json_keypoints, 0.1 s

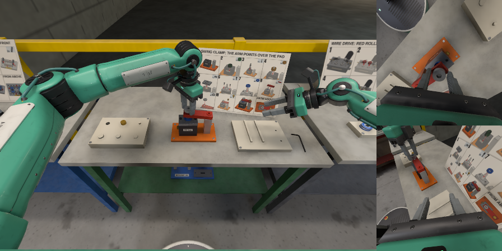R 605 -305 981, 34 74 -58, 91 -42 0, 52. L 620 -1 967, 1 0 -100, 80 60 0, 41. Base. Head 0 46. Camera 136 -2 1374, 69 0 -72, 0 -100 0
{"right": {"points": [563.6, -394.0, 1050.8, 572.1, -290.3, 981.0, 637.3, -320.4, 981.2]}, "left": {"points": [619.7, -0.9, 1086.9, 644.9, 17.0, 967.0, 596.0, -19.7, 966.8]}, "base": [0.0, 0.0, 0.000], "head": [0.000, 0.802]}

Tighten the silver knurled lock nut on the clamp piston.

{"right": {"points": [563.4, -394.0, 1050.9, 572.0, -290.3, 981.2, 637.2, -320.3, 981.4]}, "left": {"points": [619.6, -0.4, 1087.6, 646.2, 18.3, 967.6, 594.6, -20.7, 967.6]}, "base": [-0.1, 0.1, 0.000]}
